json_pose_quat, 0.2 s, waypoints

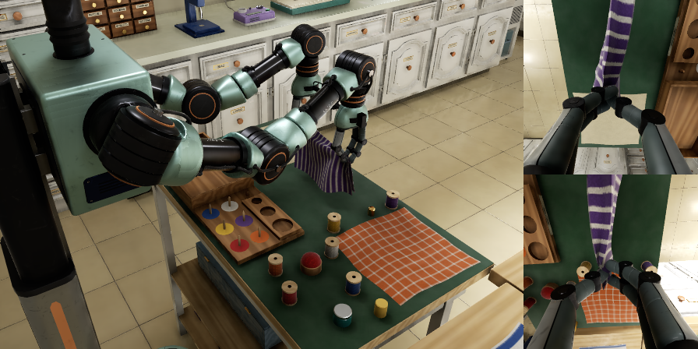R 635 -89 165, 0 0 -100, 100 0 0, 0, tips 0 -11 146, 12 1 147, -12 2 147. L 638 96 177, 0 0 -100, -100 2 0, 0, tips 0 3 144, 12 2 146, -12 -7 146. Base. Camera -103 -879 827, 43 71 -56, 85 -53 -2
{"right": {"position": [0.635, -0.089, 0.165], "rotation": [0.002, 0.708, 0.706, 0.000], "gripper": 0.000, "thumb": [0.000, -0.011, 0.146], "index": [0.012, 0.001, 0.147], "middle": [-0.012, 0.002, 0.147]}, "left": {"position": [0.638, 0.096, 0.177], "rotation": [0.000, 0.699, -0.715, 0.000], "gripper": 0.000, "thumb": [0.000, 0.003, 0.144], "index": [0.012, 0.002, 0.146], "middle": [-0.012, -0.007, 0.146]}, "base": [0.000, 0.000, 0.000]}

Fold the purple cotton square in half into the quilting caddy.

{"right": {"position": [0.636, -0.090, 0.165], "thumb": [0.000, 0.017, 0.131], "index": [0.012, -0.018, 0.136], "middle": [-0.012, -0.018, 0.136]}, "left": {"position": [0.638, 0.095, 0.177], "thumb": [0.000, -0.018, 0.131], "index": [0.012, 0.018, 0.136], "middle": [-0.012, 0.011, 0.137]}, "base": [-0.002, 0.005, 0.000]}
